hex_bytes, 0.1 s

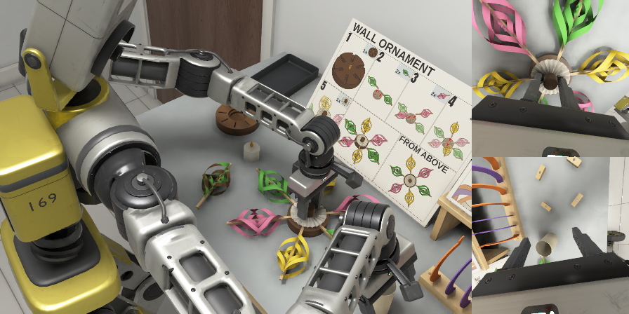R 264 841 523, 33 94 -1, -74 25 -62, 84. L 161 930 800, 0 100 0, -70 0 -71, 35. Base. Camera 974, 0 70 72, 100 0 0

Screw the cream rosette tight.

8008008008008008003D68008008007FF7FF57DAEC800800800
